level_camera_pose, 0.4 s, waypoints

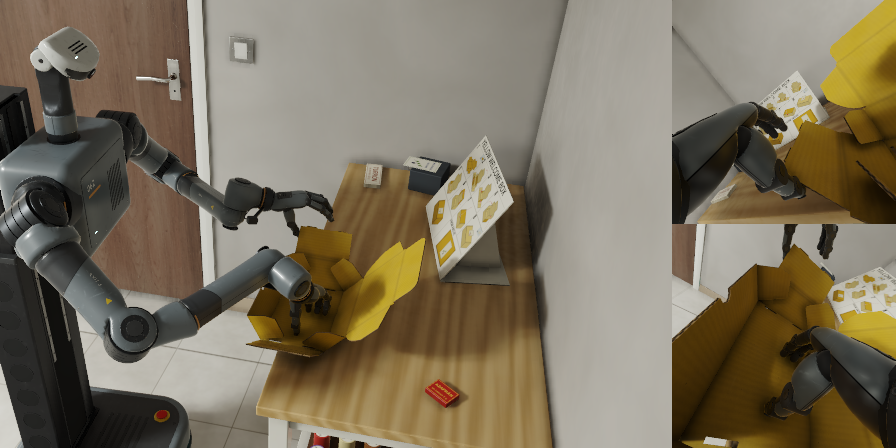R -16 1072 1278, 2 100 0, 42 0 91, 72, tips 16 3 124, 28 91 125, 6 94 124, -17 94 121. L -3 970 1547, 58 81 8, -80 59 -13, 81, tips 16 3 123, 28 -94 125, 6 -94 125, -17 -94 121. Base. Camera 1870, 3 53 85, 100 -6 0
R496768569502600500542500591072t500500500i500500500m500500500r500500500 L499742637558581508420559487081t500500500i500500500m500500500r500500500 B500500500

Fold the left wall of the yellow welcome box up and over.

R495772569500600501542499591077t501497500i501503500 L496741624558579522428562469075t501494501
